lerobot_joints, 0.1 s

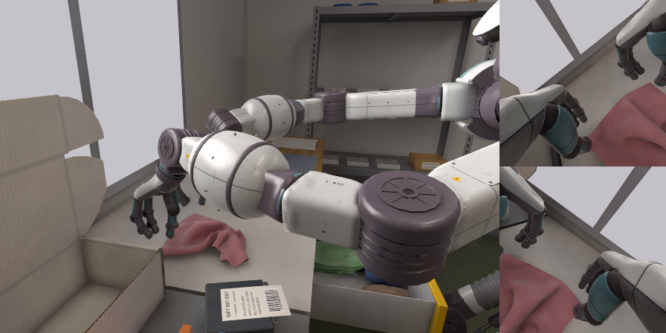R joints 115 14 -89 66 58 -66 55, 949 62 866, -8 0 -100, 100 6 -8, 33, tips 21 31 153, 30 85 154, 6 84 154. L joints 104 39 -69 73 62 -65 23, 950 260 868, -8 1 -100, -98 16 8, 32, tips 21 -32 153, 30 -84 155, 5 -84 154. Torso joints 375. Base. Camera 571 898 1273, 22 -92 -31, -97 -23 1
{"right_j1.pos": 114.9, "right_j2.pos": 13.9, "right_j3.pos": -88.9, "right_j4.pos": 66.0, "right_j5.pos": 58.3, "right_j6.pos": -66.4, "right_j7.pos": 55.1, "right_grip.pos": 28, "right_thumb_x.pos": 21.3, "right_thumb_y.pos": 31.0, "right_thumb_z.pos": 153.4, "right_index_x.pos": 29.8, "right_index_y.pos": 84.6, "right_index_z.pos": 154.5, "right_middle_x.pos": 5.6, "right_middle_y.pos": 84.4, "right_middle_z.pos": 154.4, "left_j1.pos": 103.8, "left_j2.pos": 39.4, "left_j3.pos": -69.0, "left_j4.pos": 72.9, "left_j5.pos": 61.9, "left_j6.pos": -64.8, "left_j7.pos": 23.4, "left_grip.pos": 27, "left_thumb_x.pos": 21.1, "left_thumb_y.pos": -31.8, "left_thumb_z.pos": 153.2, "left_index_x.pos": 30.1, "left_index_y.pos": -83.8, "left_index_z.pos": 154.5, "left_middle_x.pos": 5.4, "left_middle_y.pos": -84.5, "left_middle_z.pos": 154.4, "t1.pos": 375.0, "forward.pos": 0.0, "left.pos": 0.0, "turn_left.pos": 0.0}

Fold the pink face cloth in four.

{"right_j1.pos": 114.7, "right_j2.pos": 13.8, "right_j3.pos": -88.9, "right_j4.pos": 65.6, "right_j5.pos": 58.2, "right_j6.pos": -66.1, "right_j7.pos": 55.0, "right_grip.pos": 28, "right_thumb_x.pos": 21.2, "right_thumb_y.pos": 31.2, "right_thumb_z.pos": 153.4, "right_index_x.pos": 29.9, "right_index_y.pos": 84.5, "right_index_z.pos": 154.5, "right_middle_x.pos": 5.6, "right_middle_y.pos": 84.3, "right_middle_z.pos": 154.5, "left_j1.pos": 103.6, "left_j2.pos": 39.3, "left_j3.pos": -69.0, "left_j4.pos": 72.9, "left_j5.pos": 61.7, "left_j6.pos": -64.6, "left_j7.pos": 23.6, "left_grip.pos": 27, "left_thumb_x.pos": 20.9, "left_thumb_y.pos": -31.6, "left_thumb_z.pos": 153.2, "left_index_x.pos": 30.0, "left_index_y.pos": -83.9, "left_index_z.pos": 154.5, "left_middle_x.pos": 5.4, "left_middle_y.pos": -84.6, "left_middle_z.pos": 154.4, "t1.pos": 375.0, "forward.pos": -0.2, "left.pos": 0.0, "turn_left.pos": 0.0}
